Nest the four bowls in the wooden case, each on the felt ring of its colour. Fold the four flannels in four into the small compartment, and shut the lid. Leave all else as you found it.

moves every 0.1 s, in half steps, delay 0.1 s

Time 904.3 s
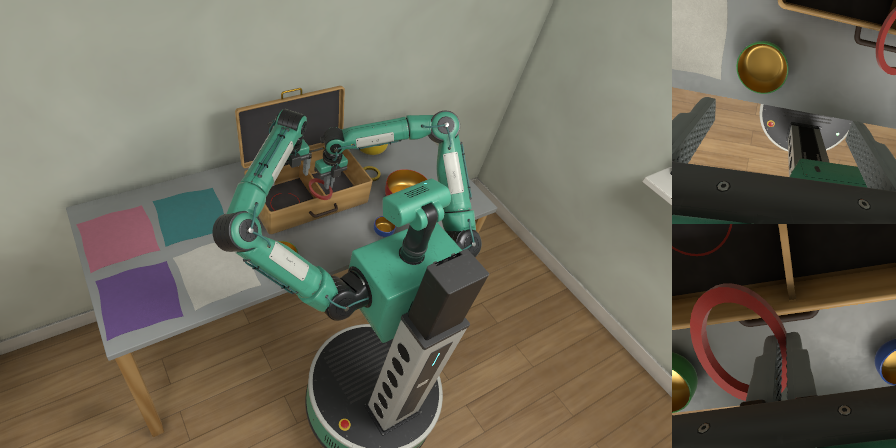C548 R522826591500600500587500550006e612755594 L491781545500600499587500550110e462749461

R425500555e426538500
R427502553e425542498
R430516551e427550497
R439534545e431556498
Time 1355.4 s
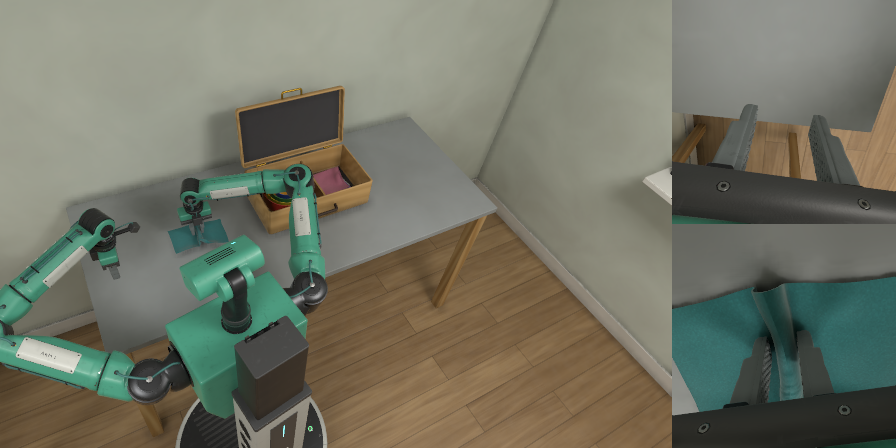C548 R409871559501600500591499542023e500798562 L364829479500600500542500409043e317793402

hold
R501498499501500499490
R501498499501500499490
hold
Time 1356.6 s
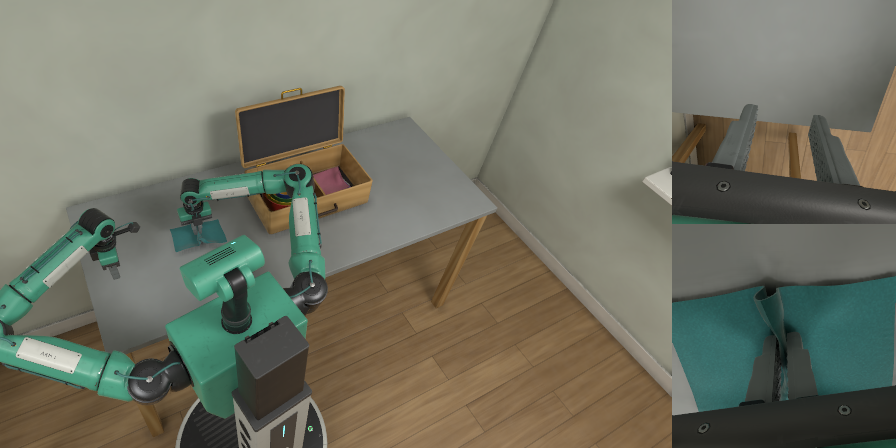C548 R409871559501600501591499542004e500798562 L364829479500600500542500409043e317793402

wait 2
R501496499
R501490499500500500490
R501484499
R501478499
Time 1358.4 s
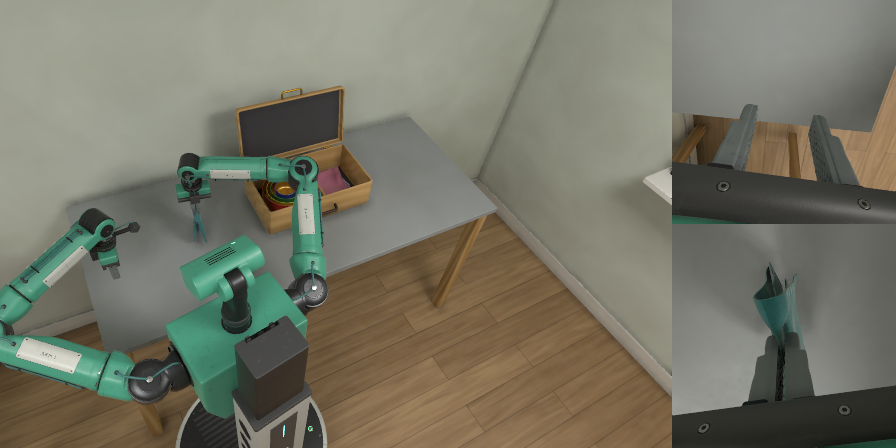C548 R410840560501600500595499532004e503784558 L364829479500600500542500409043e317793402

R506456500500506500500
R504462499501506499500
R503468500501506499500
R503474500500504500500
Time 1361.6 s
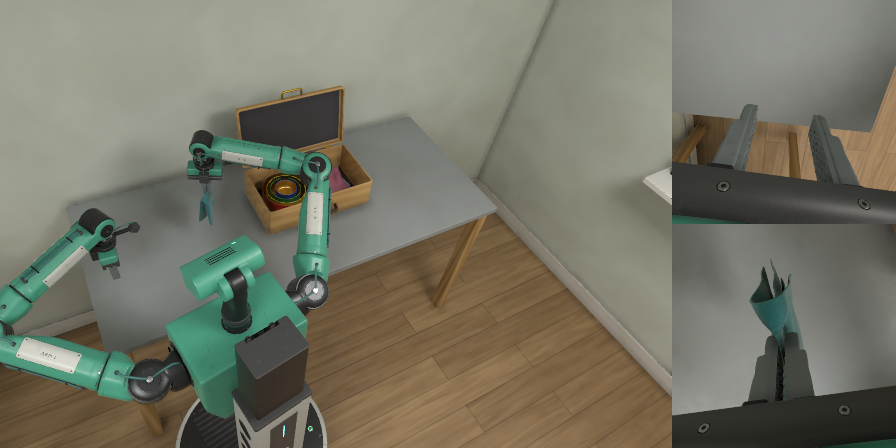C548 R423821567501600500600499502004e515777555 L364829479500600500542500409043e317793402

R557462529500530500500
R562460532500532500500e543490491
R564460534501532501500e544490489
R565464538501532501500e544496492
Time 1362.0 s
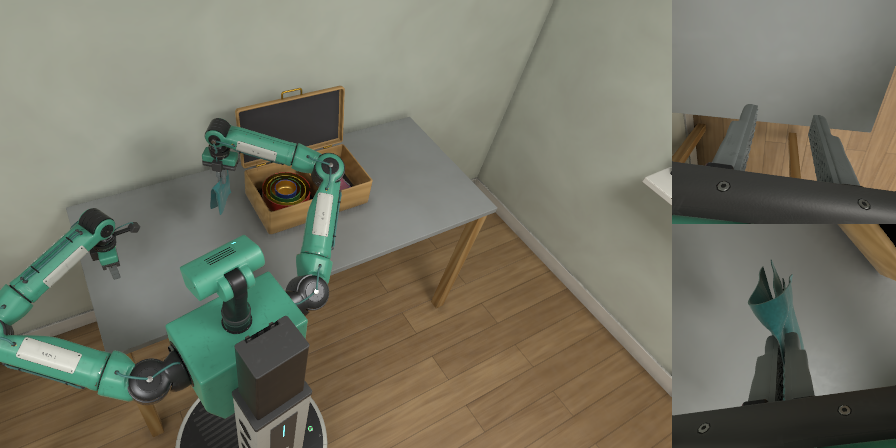C548 R436813574500600500598500478004e525775553 L364829479500600500542500409043e317793402

R568472541500532500500e543502493
R569478543500530500500e540504493
R567484544500528500500
R569490545500526500500
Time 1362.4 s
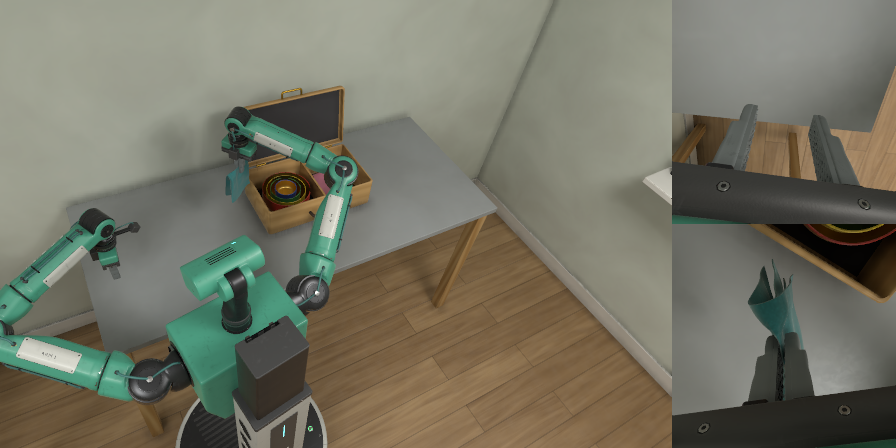C548 R451808584500600500590500457004e535776551 L364829479500600500542500409043e317793402

R570494547501524499500
R570496547501524499500
R567496547500524500500e530510494
R567498547500524500500e527508494
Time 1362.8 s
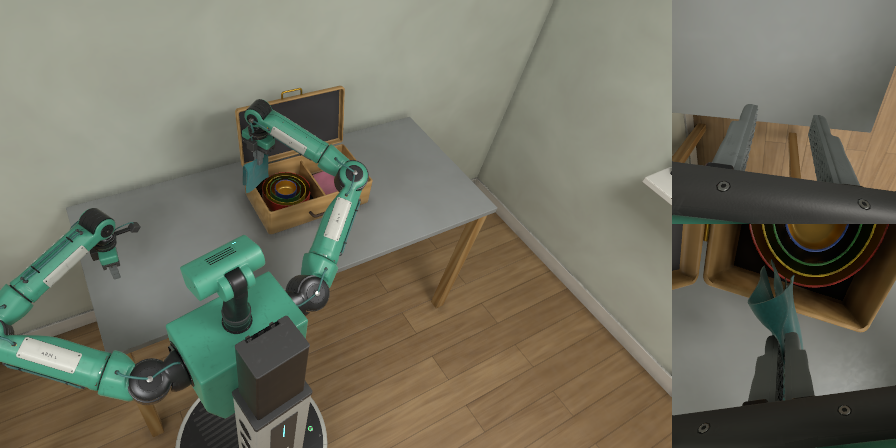C548 R466808595500600500581500441004e544780550 L364829480500600500542500409043e317793402

R569498545501524499500e524508494
R569496545501524499500
R567496547500524500500
R566496545500522500500
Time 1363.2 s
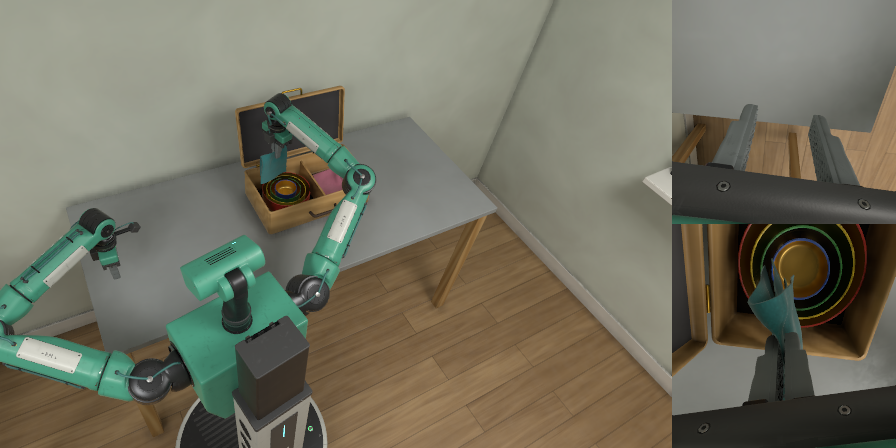C548 R481807606500600500569500427004e549782549 L364829480500600500542500409043e317793402

R567498547501522499500
R567496547503520500500
R566498548501518501500
R566498548500514500500e497496500
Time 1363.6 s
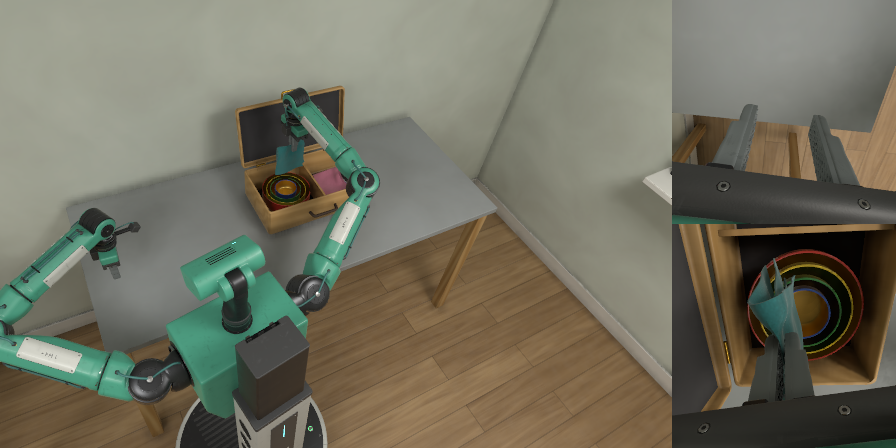C548 R494807615500600500558500419004e552784549 L364829480500600500542500409043e317793402

R564498550501510499500
R564496550501508499500
R564500550501508499500
R563502551
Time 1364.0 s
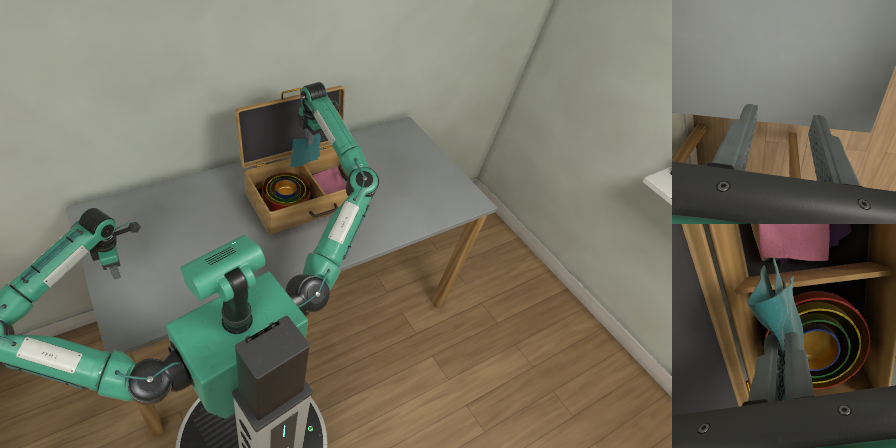C548 R509808627500600500551500414004e551784549 L364829480500600500542500409043e317793402

R561502552501504499500
R559506549
R550518543501502499500
R541532539501502499500
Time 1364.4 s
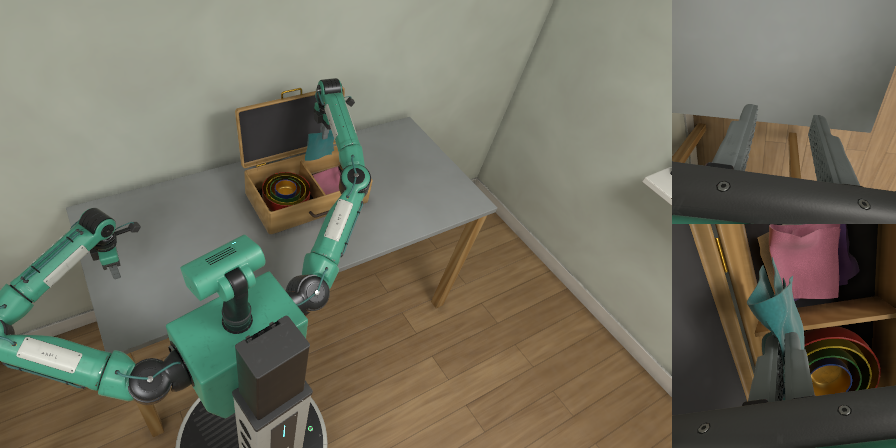C548 R522809638500600500549500413004e545784552 L364829480500600500542500409043e317793402

R528540528
R516544518500502500500
R508540509
R503536503
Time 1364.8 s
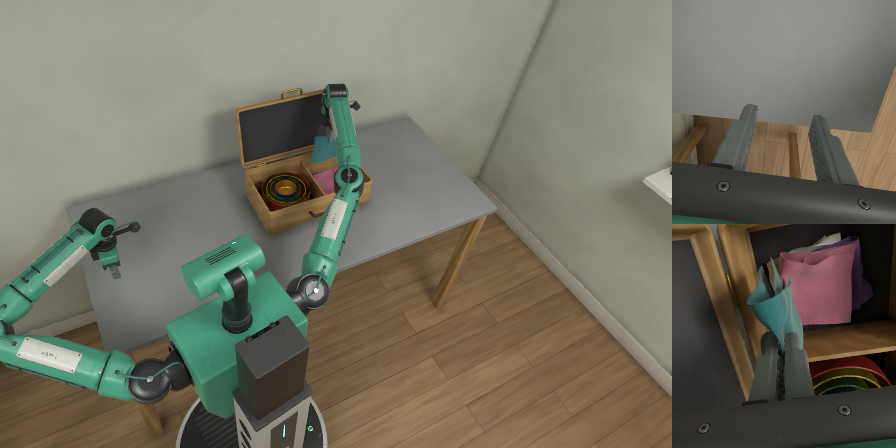C548 R528820644500600500548500412004e542789555 L364829480500600500542500409043e317793402

R500528500
R499522499
R497514497
R497508497
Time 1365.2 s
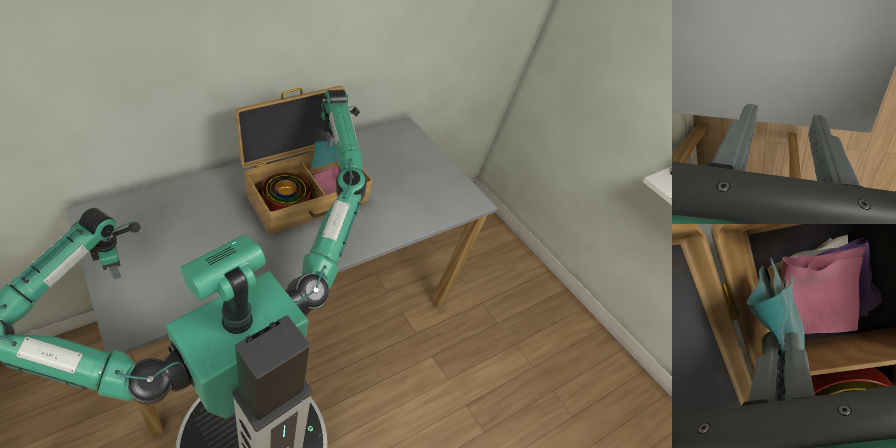C548 R528826645500600500548500412004e544792555 L364829480500600500542500409043e317793402

hold
hold
hold
hold
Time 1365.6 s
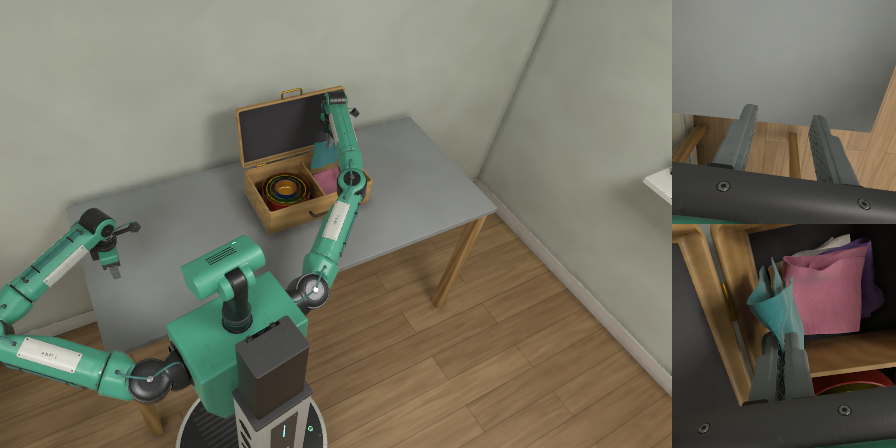C548 R528826645500600500548500412004e544792555 L364829480500600500542500409043e317793402

hold
R497496494
hold
R500496494
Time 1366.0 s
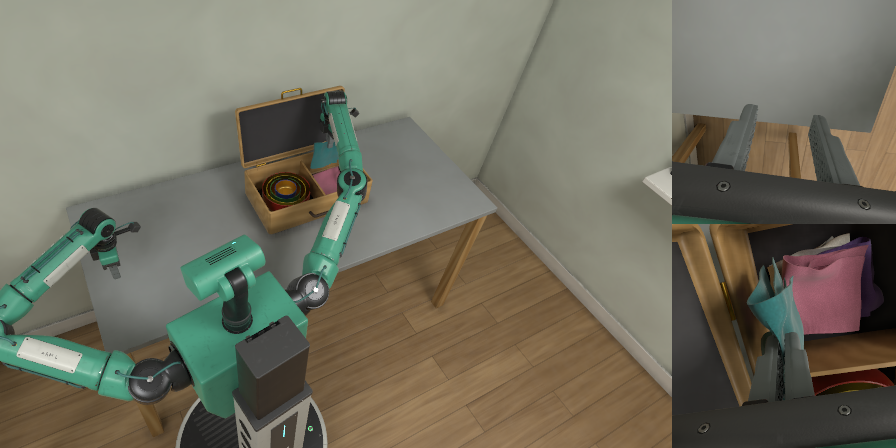C548 R528826645500600500548500412004e544792555 L364829480500600500542500409043e317793402

hold
hold
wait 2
R500500494
R500502494
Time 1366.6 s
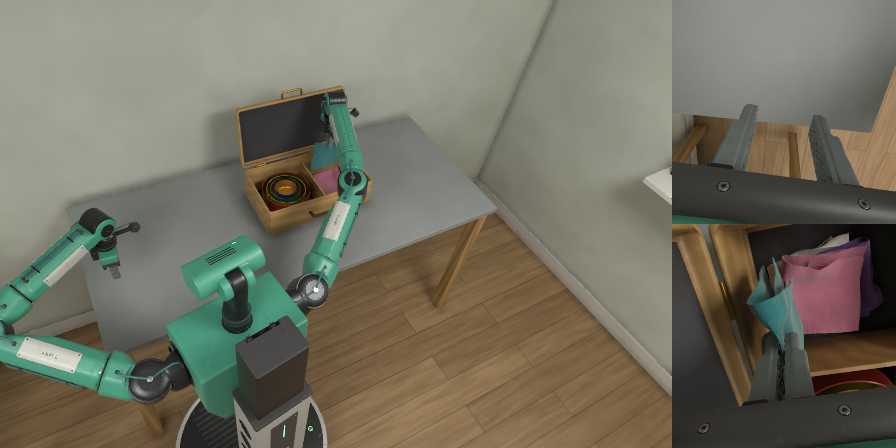C548 R528826645500600500548500412004e545792555 L364829480500600500542500409043e317793402

R503508492
R503512489
R505516485
R506520483
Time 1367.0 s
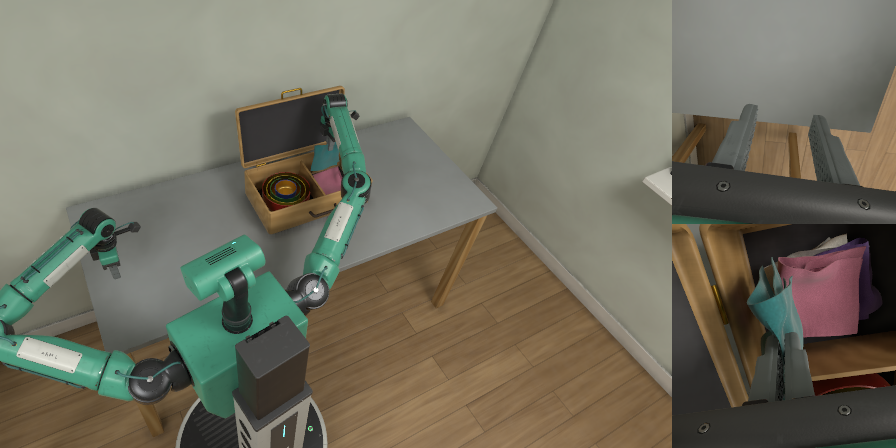C548 R529829643500600500548500412004e548793554 L364829480500600500542500409043e317793402

R508522482
R509522481e527508488
R509520481
R511518479
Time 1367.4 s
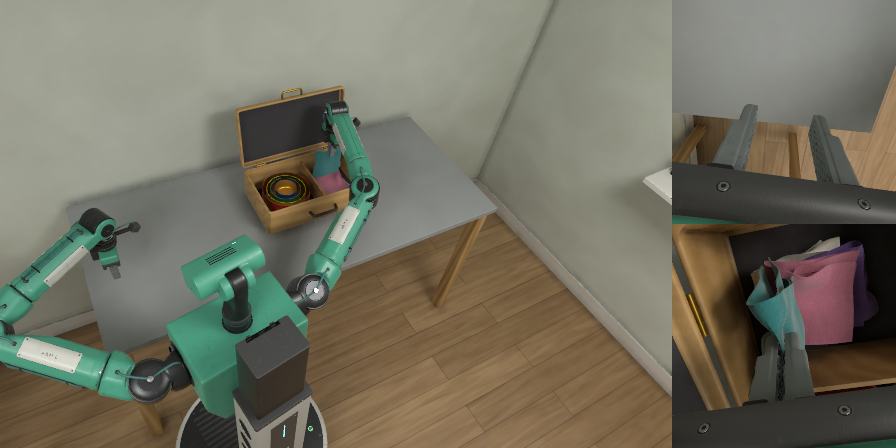C548 R531835639500600500548500412004e557796551 L364829480500600500542500409043e317793402

R511518479
R509520478
R509520478
R509520481
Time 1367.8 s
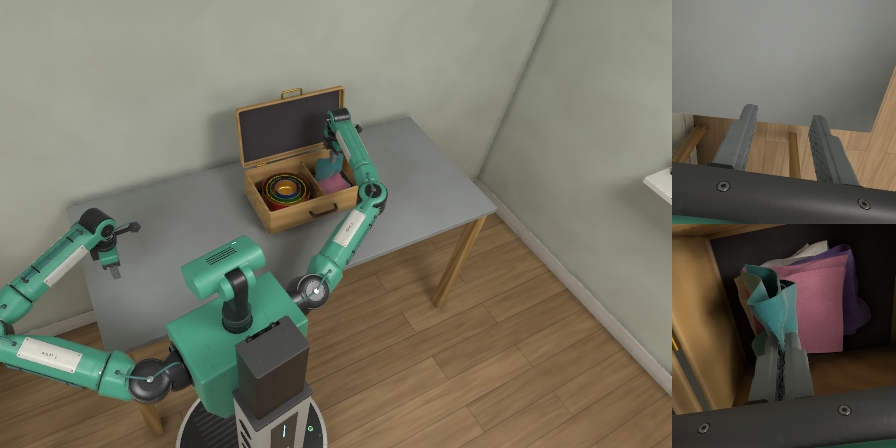C548 R533840635500600500548500412004e563800548 L364829480500600500542500409043e317793402

R509520481
R511520479
R509520481
R509520481
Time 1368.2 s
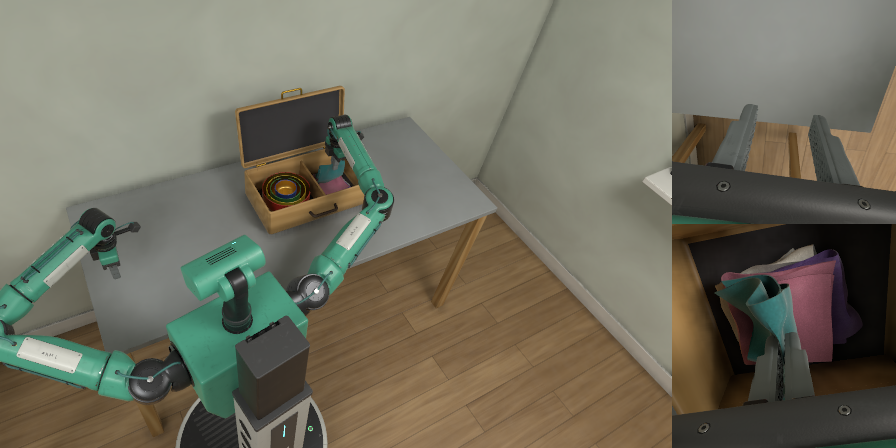C548 R536846632500600500548500412004e569803545 L364829480500600500542500409043e317793402

R509520481
R511520479
R509520481
R509520481
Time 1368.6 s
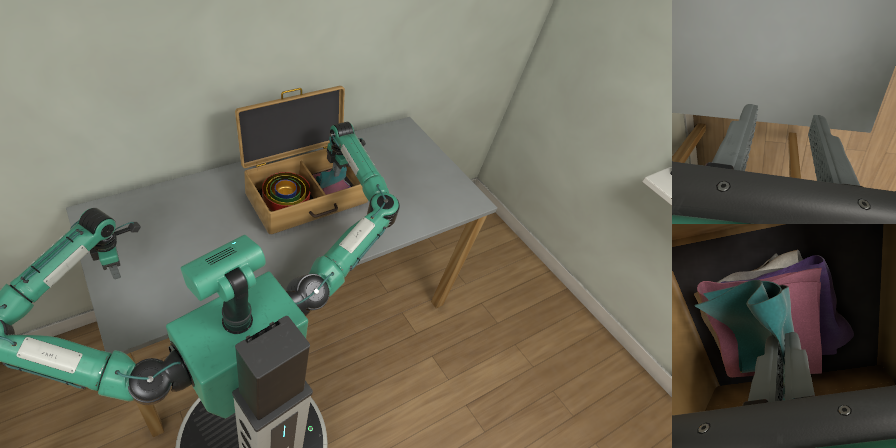C548 R538851628500600500548500412004e573807542 L364829480500600500542500409043e317793402

R508520479
R509518481
R509516483
R506512486
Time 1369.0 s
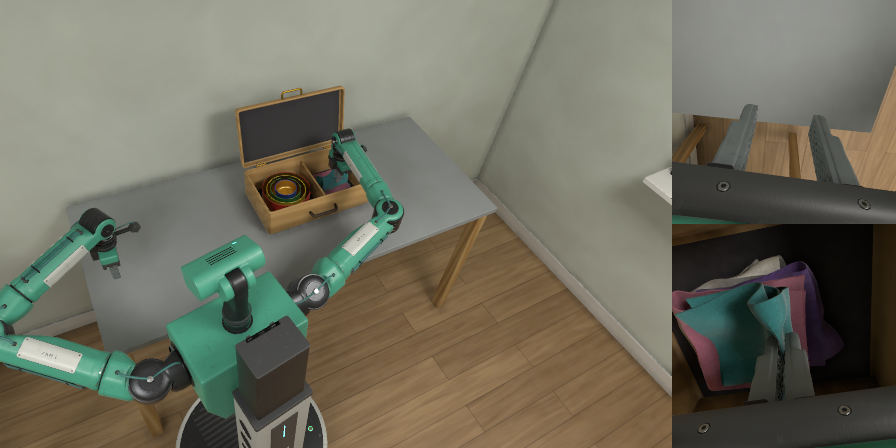C548 R540855625500600500548500412004e577810540 L364829480500600500542500409043e317793402

R503508489
R502504493
R502500496
hold
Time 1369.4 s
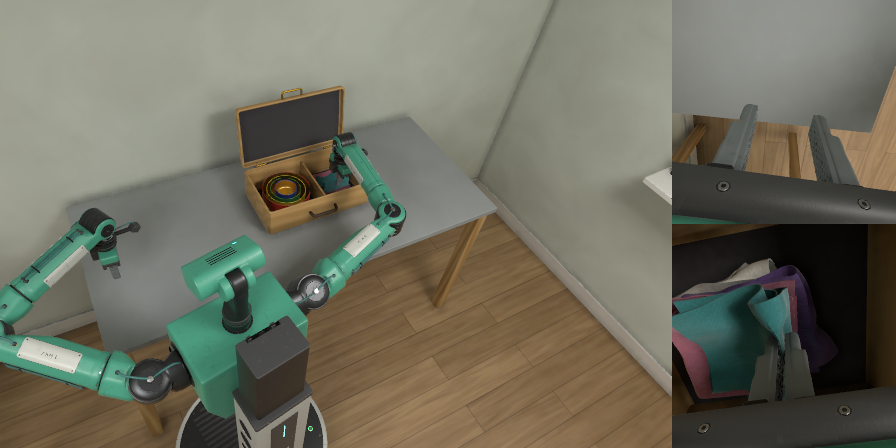C548 R541857623500600500548499412004e579811539 L364829480500600500542500409043e317793402

hold
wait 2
R502498493503500500510
R503500489500500500519
R506498486494500497500
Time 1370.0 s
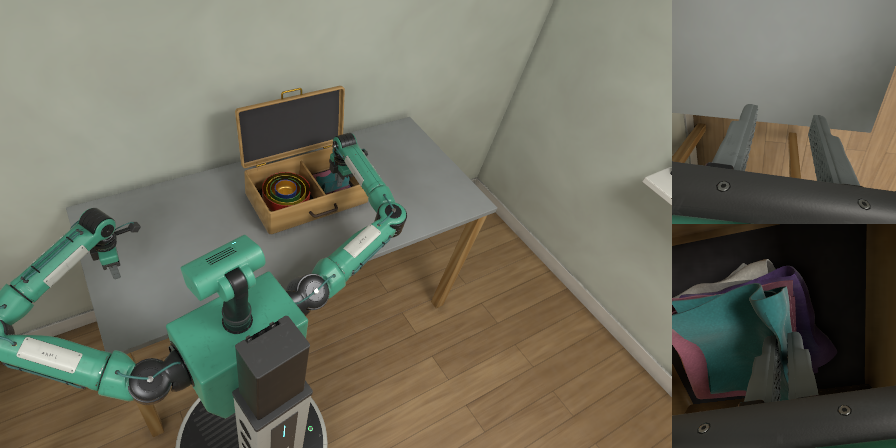C548 R541858622500600500548500412023e580812538 L364829480500600500542500409043e317793402

R506496486492500494506
R506496486488500492500
R508496485485502492500
R508494485483500491500
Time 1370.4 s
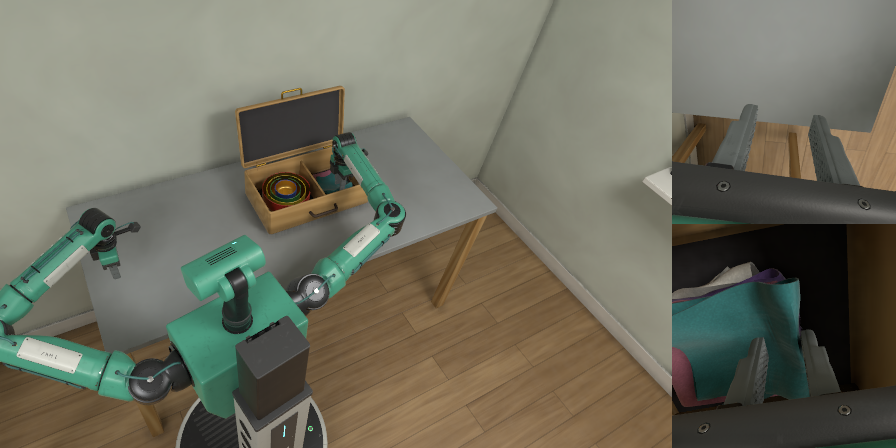C548 R542857620505599491547490413029e578811539 L364829480500600500542500409043e317793402

R508494482485500489500
R508494482485500489500e483482511
R509492483483500491500
R509488483486500491500
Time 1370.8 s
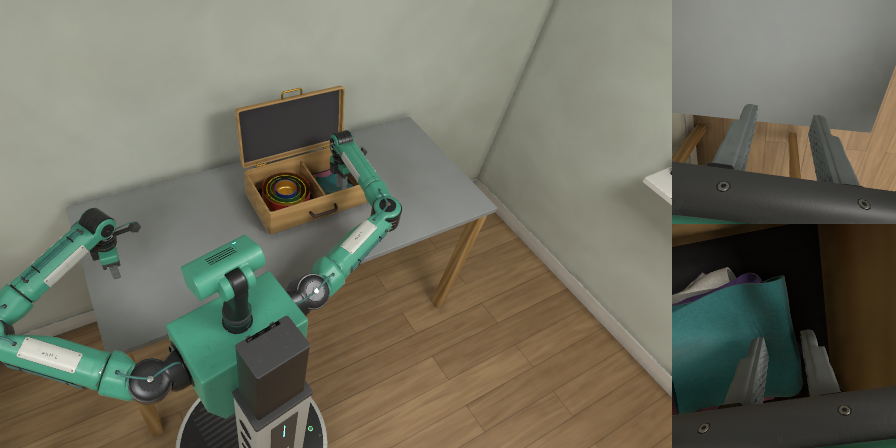C548 R544857617512597480546477414029e575809541 L364829480500600500542500409043e317793402

R508490482489500494500
R508484485493500495500
R505478487499500499500
R500480492501500501500
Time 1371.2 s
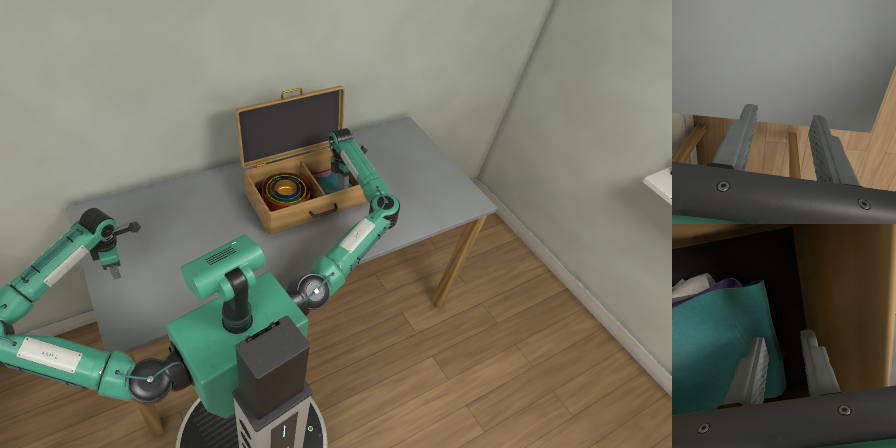C548 R546853614516595474545469416029e574807542 L364829480500600500542500409043e317793402

R497484497506500503505
R491480502511500506500
R486470505515500508506
R477456507521500511500
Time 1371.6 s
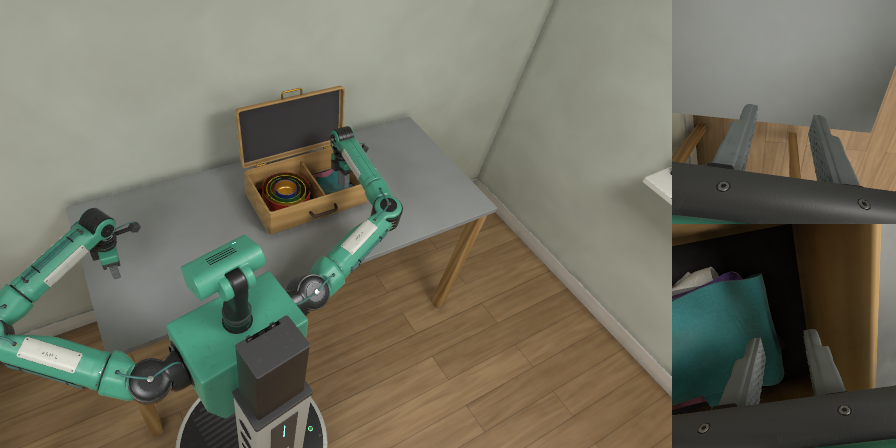C548 R544849614512597481546477414040e576807540 L364829480500600500542500409043e317793402

R469444507522500512503
R463436507518500511500
R457432507514500509500
R456434505511500506500
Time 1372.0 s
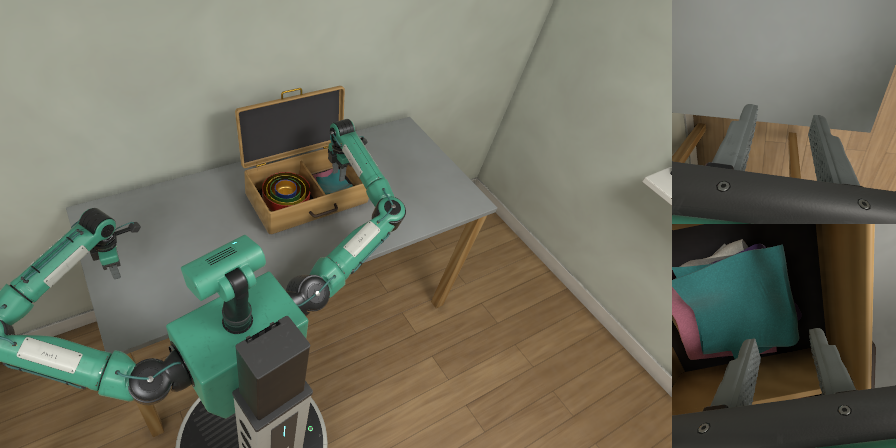C548 R536836617504600494548493412043e576806540 L364829480500600500542500409043e317793402

R460438504507500505503
R466448504506500503500e478468509
R474460502506500503500
R483470499
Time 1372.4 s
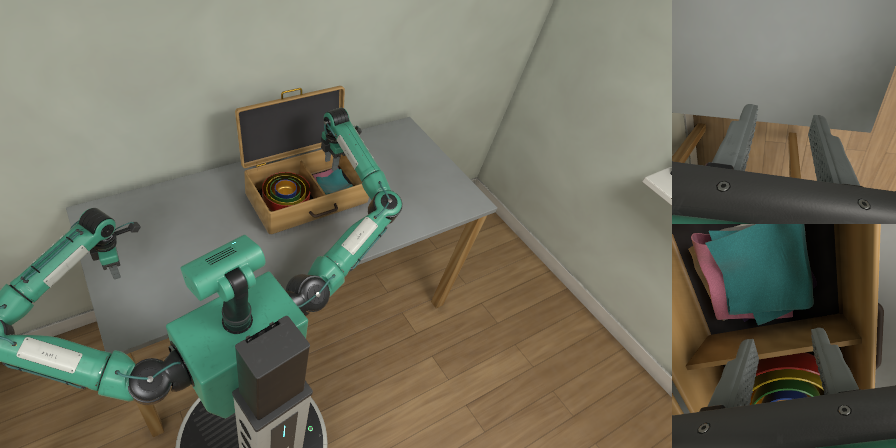C548 R529825618501600499548499412046e572800542 L364829480500600500542500409043e317793402

R489482500501500501500
R493490498
hold
hold
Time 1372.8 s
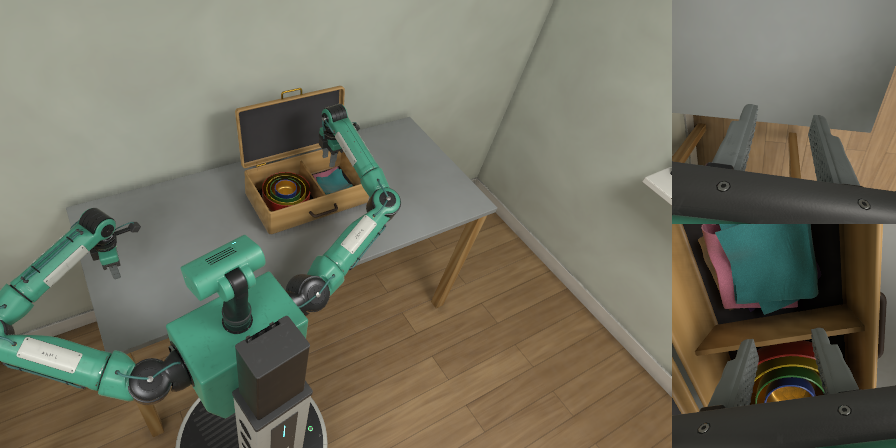C548 R527823618500600500548500412046e571799542 L364829480500600500542500409043e317793402

hold
R500496497 L500496497
R500488497e499488501 L500490497e500492503
R500476497e499476501 L500478497e500480503
R500464497e499466501 L500468497e499468501
R500456497e499458501 L499458496e500460500
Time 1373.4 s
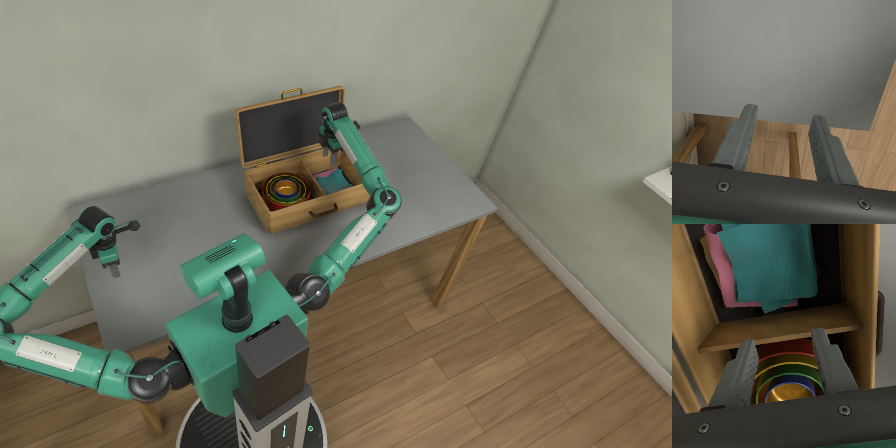C548 R527820619500600500548500412046e571794542 L364825480500600500542500409043e317789402

R500448497e496452501 L500450497e501454501
R499444496e494452503 L500446497e503454503
R499448496e494454503 L499448499e501458504
R500456497e497458503 L500458497e500462503
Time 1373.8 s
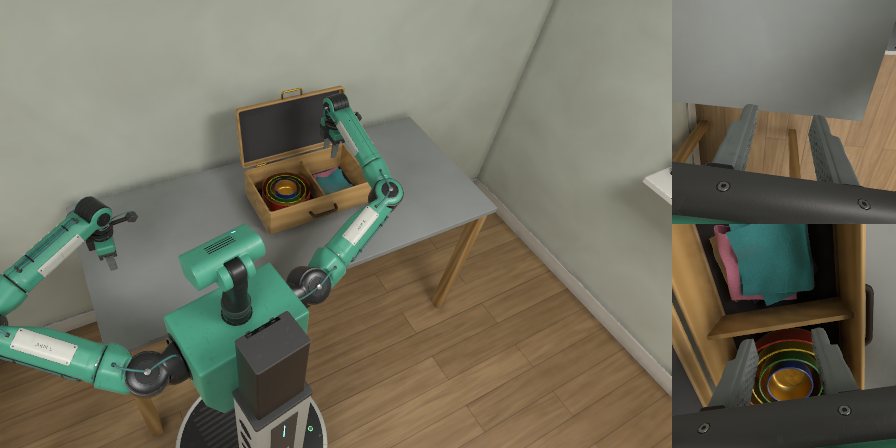C548 R527809618500600500548500412046e571784542 L364814480500600500542500409043e317779402

R500456497e497458503 L500460497e500460503
R500454497e497456503 L499456496e500458503
R500454497e499454501 L499454496e500458503
R500456497e499454501 L500456497e500458503
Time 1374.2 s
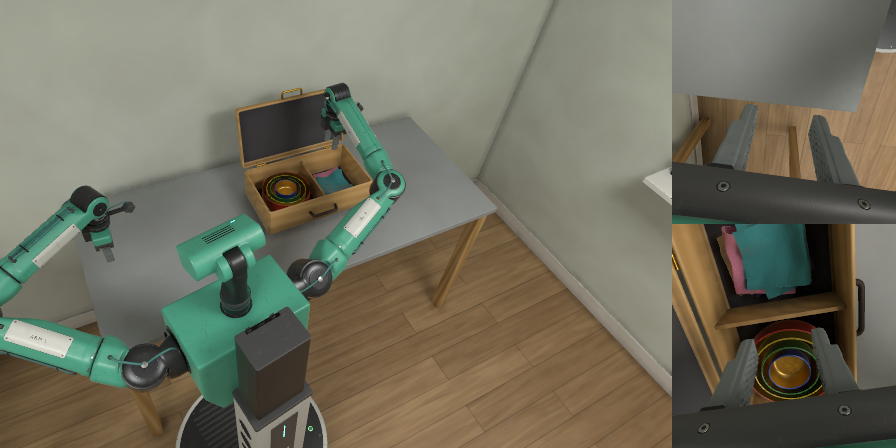C548 R527801619500600500548500412046e571777542 L364806480500600500542500409043e317772402

R499452496e497454503 L500454497e500456503
R499452496e497454503 L500456497e501456501
R500456497e497456503 L500458497e501458501
R500456497e497458503 L499458496e500460503
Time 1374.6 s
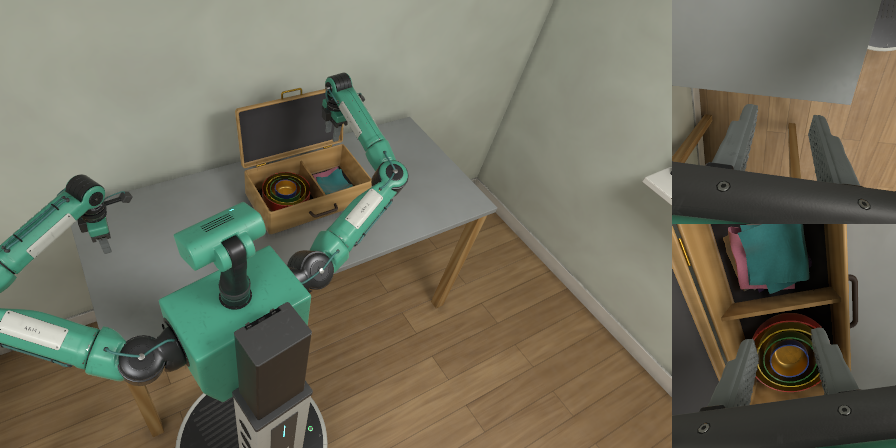C548 R527790618500600500548500412046e571765542 L364795480500600500542500409043e317759402

R500454497e497456503 L500456497e500460503
R499454496e497454503 L500456497e500458503
R499454496e499454501 L500456497e500458503
R500456497e499454501 L499458496e500458500
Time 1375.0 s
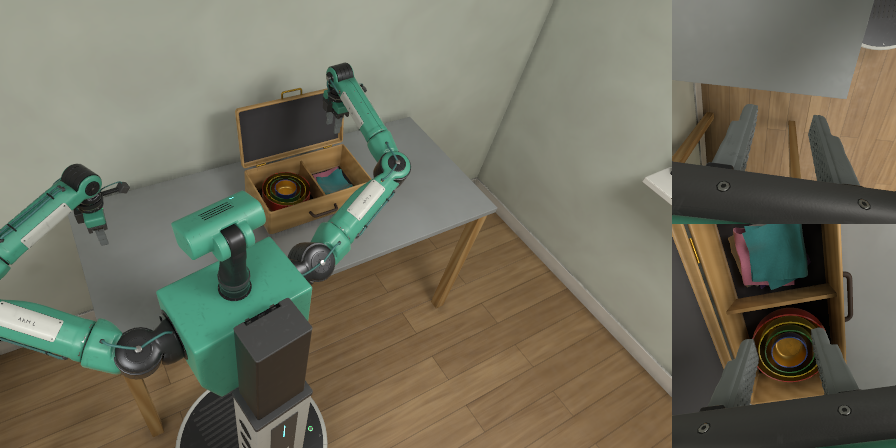C548 R527780618500600500548500412046e571756542 L364786480500600500542500409043e317750402

R500462497e499458501 L499464496e499460501
R500472497e499468501 L500474497e499470501
R500484497e499482501 L500486497e500484503
hold
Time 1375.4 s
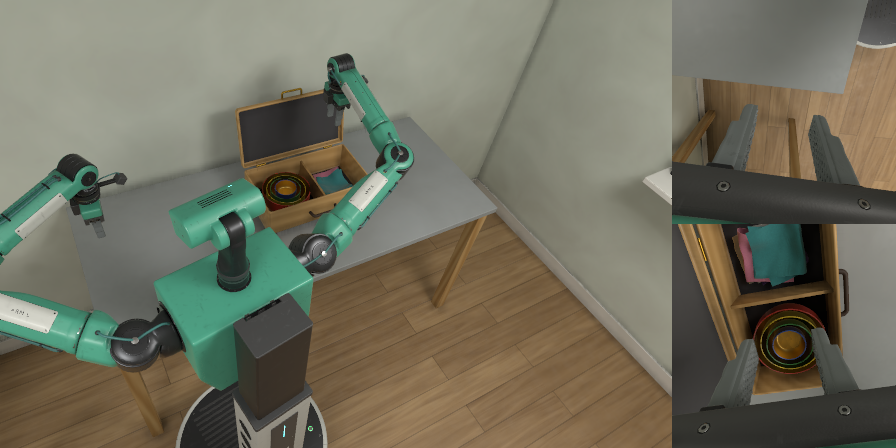C548 R527774618500600500548500412046e572749542 L364779480500600500542500409043e317743402

hold
hold
hold
hold
R494494500
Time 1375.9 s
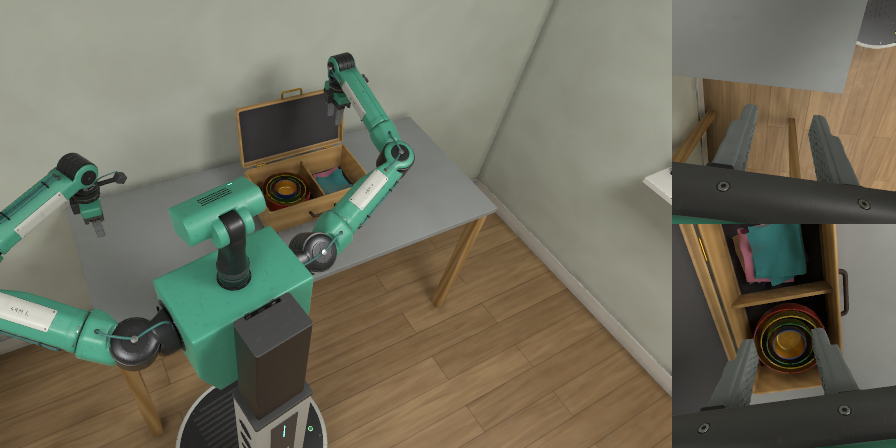C548 R527773619500600500548500412046e572749542 L364779480500600500542500409043e317743402

R490492504
R481486509
R474482516500500500497
R465476524
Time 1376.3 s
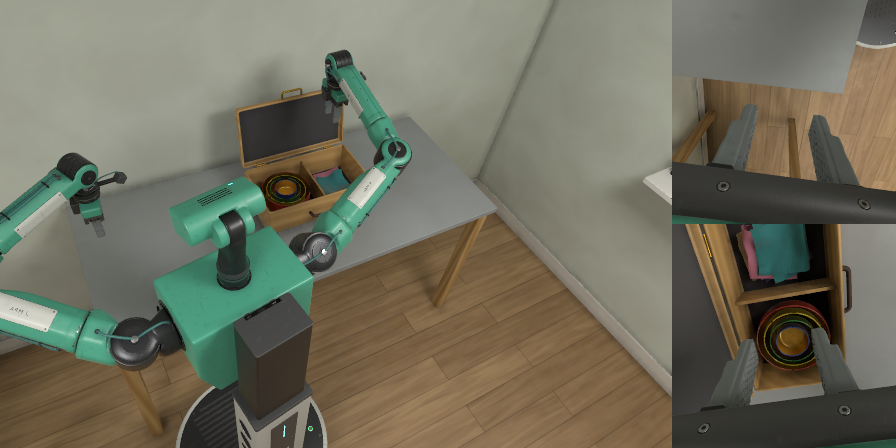C548 R524771621500600500548500412043e567746544 L364779480500600500542500409043e317743402

R456470529501500501497
R446466536
R442464543501500499497
R436466548503500500500
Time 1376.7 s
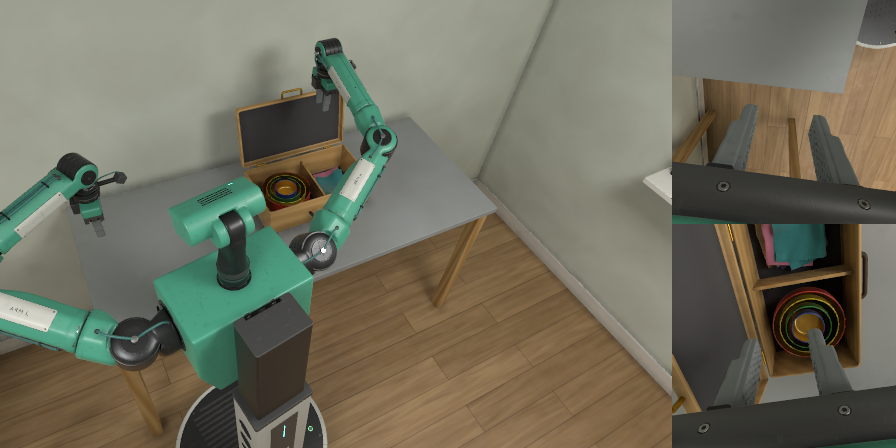C548 R513765630500600500548500412037e553739551 L364779480500600500542500409043e317743402

R433470554508500503497
R432480557514500506500
R435490557517500509500e419488518
R445498553519500509500
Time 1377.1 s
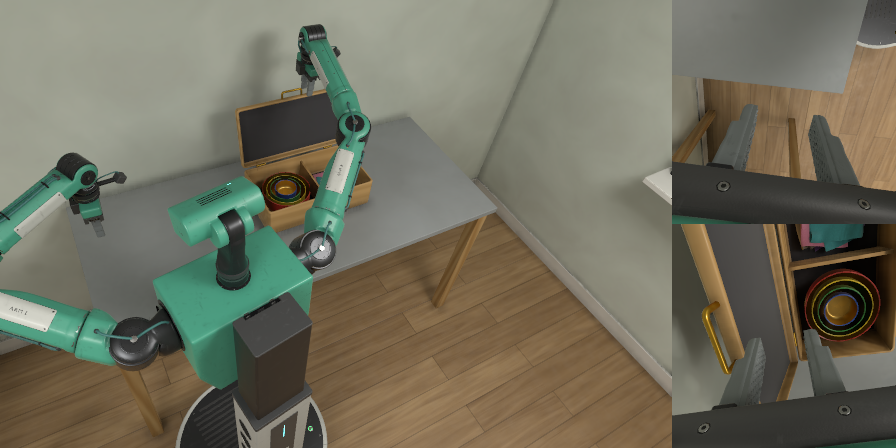C548 R498761643495600508548509412034e534734556 L364779480500600500542500409043e317743402

R453502546521500511497
R462504538518500511500
R472502528515500508500
R479502516510500505500
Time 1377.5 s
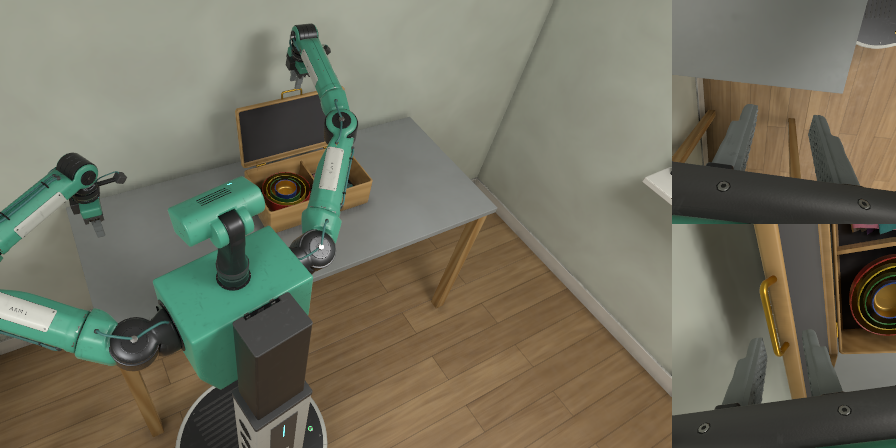C548 R489762652489597521547523415031e528735557 L364779480500600500542500409043e317743402

R488500508506500503500
R494498503
hold
hold
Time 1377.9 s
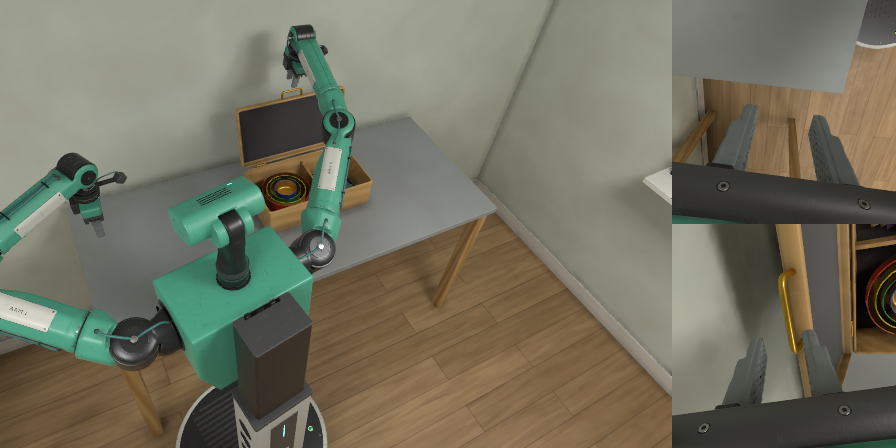C548 R487763654488597523546526415031e526736558 L364779480500600500542500409043e317743402

L500498497
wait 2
R502500496
R502504496
R500510497
R501516499500500500497
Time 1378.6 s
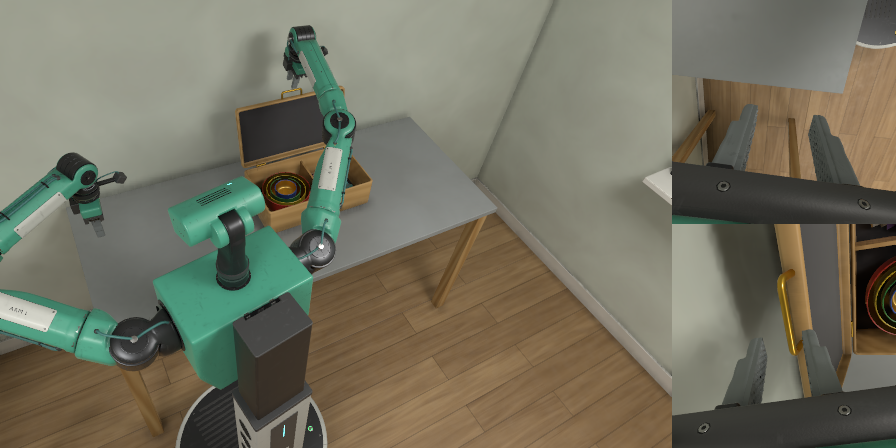C548 R487764654488597523546526415031e527737558 L364779480500600500542500409043e317743402

R501524499
R501528499
R500526500
R499526501501500501497
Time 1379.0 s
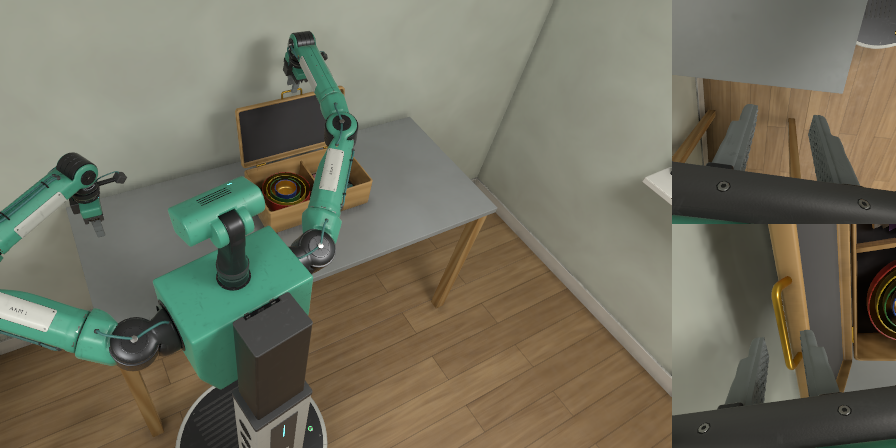C548 R488770655488597523546526415028e529739558 L364779480500600500542500409043e317743402

R497524503
R499518501
R497510500
R497506497
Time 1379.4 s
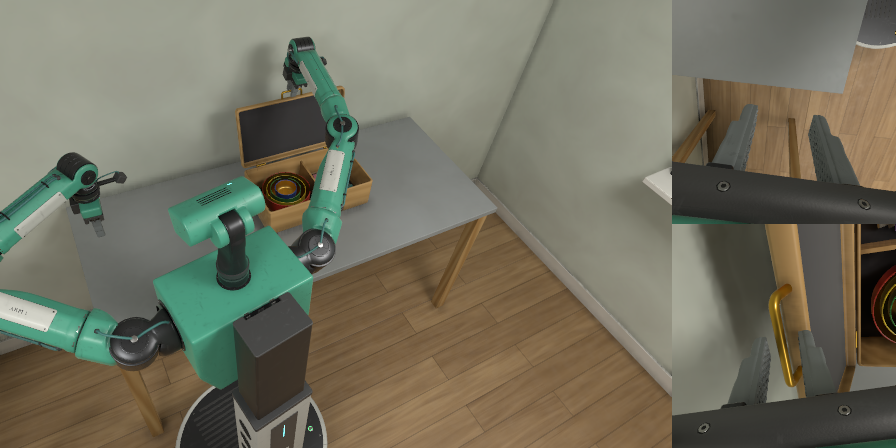C548 R487775656487596523546526415025e530741559 L364779480500600500542500409043e317743402

hold
hold
hold
R500498497500500500496
hold
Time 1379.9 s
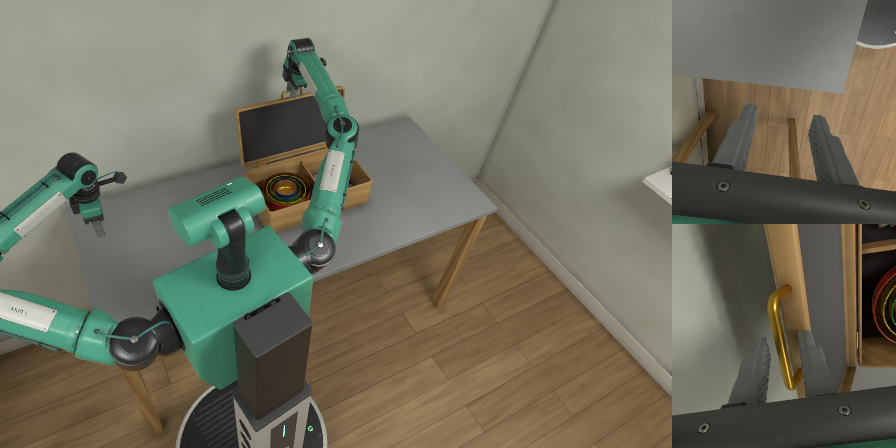C548 R487776656487596523546526415021e530742559 L364779480500600500542500409043e317743402

R499498496500500500496
hold
R502496496500500500496
R502496496
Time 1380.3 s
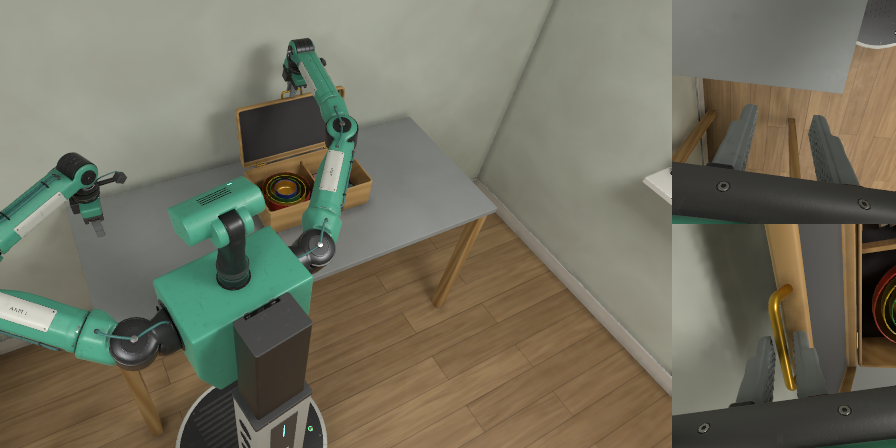C548 R487776656487597523546526415013e530742559 L364779480500600500542500409043e317743402

R499496496501500499497
hold
R500498494500500500497
R502498496
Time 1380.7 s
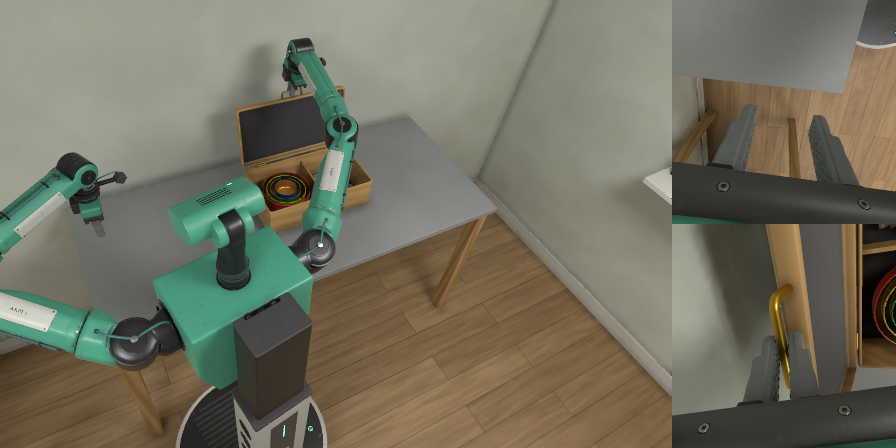C548 R487775656488596523546526415008e530742559 L364779480500600500542500409043e317743402

hold
hold
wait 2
R503496492
R505496487
